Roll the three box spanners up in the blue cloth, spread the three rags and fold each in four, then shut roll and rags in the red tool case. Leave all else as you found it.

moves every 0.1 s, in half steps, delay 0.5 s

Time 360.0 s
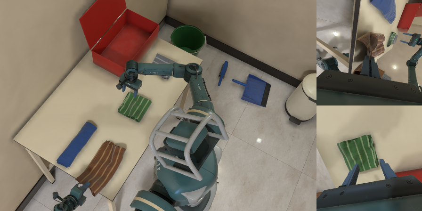C562 R491916493495599491413500549060e568862492 L448924368541557572528418550003e459859272

L512480525477500514500
L514484526478500512500
L516486527478500512500
L516490530475500512500
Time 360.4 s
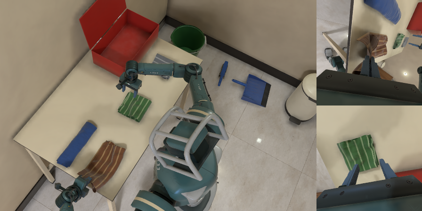C562 R491916493495599491413500549060e568862492 L450918371534573560536431563003e457853273

L515492529475500512500
L516494530477500514500
L516496530477498514500
L515498531477498514500
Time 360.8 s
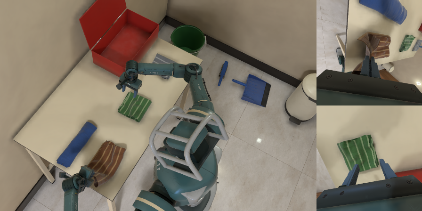C562 R491916493495599491413500549060e568862492 L452914377526585546542447574003e452847280

L515500531477500514500
L517504533477500514500
L519506534477500514500
L519510534478500512500
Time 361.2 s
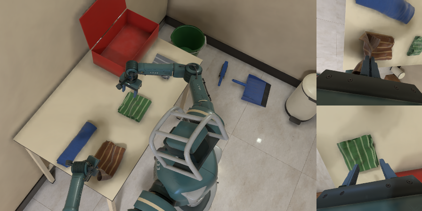C562 R491916493495599491413500549060e568862492 L456913383517594529546466582003e446842293

L519514534478500512500
L519516534478500512500
L520516535480500513500e517492590
L520520532480500513500
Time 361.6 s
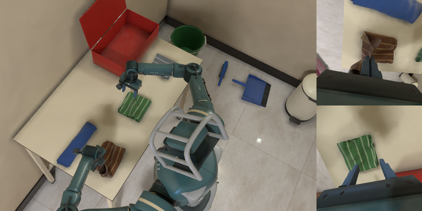C562 R491916493495599491413500549060e568862492 L459913391507599512549486586003e442838311

L518522531481500511500
L516526530482500510500
L515530529482500510500
L515530529481500511500
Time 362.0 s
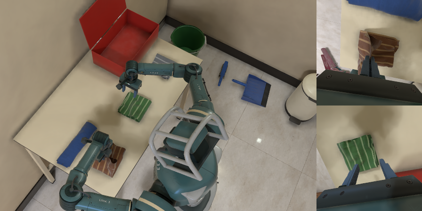C562 R491916493495599491413500549060e568862492 L463916398498600495549506587003e443836331

L514526526483500511500
L509514515491500506500
hold
hold
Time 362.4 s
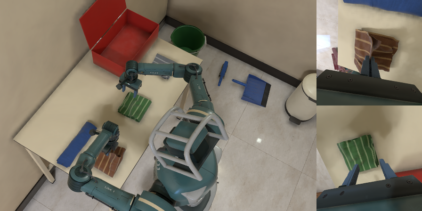C562 R491916493495599491413500549060e568862492 L467922405489597480548523585003e449838349

L500500500
hold
L502502501499500502500
L503510507496500502500
